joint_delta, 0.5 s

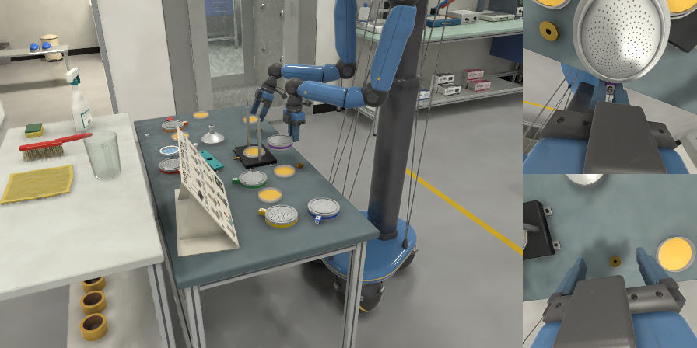R joints 23 -14 108 10 -71 -24, 428 -320 90, 44 0 -90, 1 -100 0, 93. L joints -43 3 92 0 -96 56, 358 -41 75, 0 0 -100, 23 -97 0, 17. Torso joints 779. Base. Camera 1031 1500 822, -28 -83 -48, -94 33 -2

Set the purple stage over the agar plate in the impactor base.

L516592373500539352483 B500500500
